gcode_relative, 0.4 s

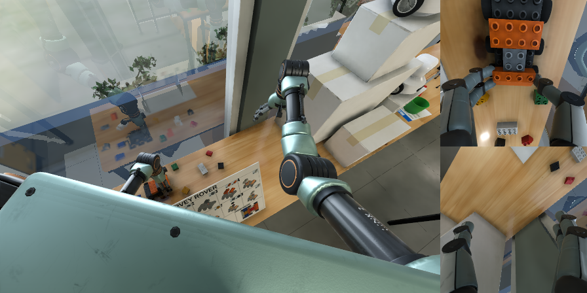R 614 -90 334, 0 0 -100, 0 100 0, 126, tips 0 -75 146, 12 74 147, -12 74 147. L 330 359 54, 0 0 -100, 77 64 0, 57, tips 0 37 145, 12 -37 146, -12 -37 147. Base. Camera 118 17 928, 47 11 -87, 24 -97 0

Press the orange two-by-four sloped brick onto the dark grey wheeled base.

T1 G91 G1 X-0.4 Y-0.6 Z0.2
T2 G91 G1 X-0.6 Y-0.9 Z-14.1 A0.0 B0.0 C0.0 S42.4
